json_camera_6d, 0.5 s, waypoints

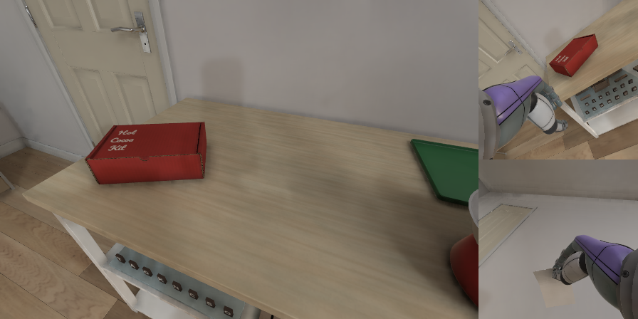R 308 -224 126, -21 -25 95, -5 -96 -26, 0, tips 15 43 123, 20 54 124, 4 52 125, -13 51 121. L -467 82 277, 3 75 66, -31 63 -71, 31, tips 15 -24 124, 21 -70 125, 4 -70 125, -13 -71 122. Base. Camera 1104, 0 -80 -60
{"right": {"position": [0.308, -0.224, 0.126], "rotation": [-0.975, 0.108, -0.192, -0.055, -0.963, -0.262], "gripper": 0.000, "thumb": [0.015, 0.043, 0.123], "index": [0.020, 0.054, 0.124], "middle": [0.004, 0.052, 0.125], "ring": [-0.013, 0.051, 0.121]}, "left": {"position": [-0.467, 0.082, 0.277], "rotation": [0.951, 0.183, -0.250, -0.309, 0.635, -0.708], "gripper": 0.031, "thumb": [0.015, -0.024, 0.124], "index": [0.021, -0.070, 0.125], "middle": [0.004, -0.070, 0.125], "ring": [-0.013, -0.071, 0.122]}, "base": [0.000, 0.000, 0.000]}

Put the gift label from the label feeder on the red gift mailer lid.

{"right": {"position": [0.309, -0.224, 0.126], "rotation": [-0.975, 0.107, -0.192, -0.054, -0.963, -0.262], "gripper": 0.000, "thumb": [0.017, 0.049, 0.121], "index": [0.021, 0.050, 0.123], "middle": [0.005, 0.049, 0.123], "ring": [-0.013, 0.053, 0.122]}, "left": {"position": [-0.467, 0.082, 0.277], "rotation": [0.951, 0.184, -0.250, -0.309, 0.634, -0.709], "gripper": 0.031, "thumb": [0.015, -0.024, 0.124], "index": [0.021, -0.069, 0.125], "middle": [0.004, -0.070, 0.125], "ring": [-0.013, -0.071, 0.122]}, "base": [0.006, 0.081, 0.015]}
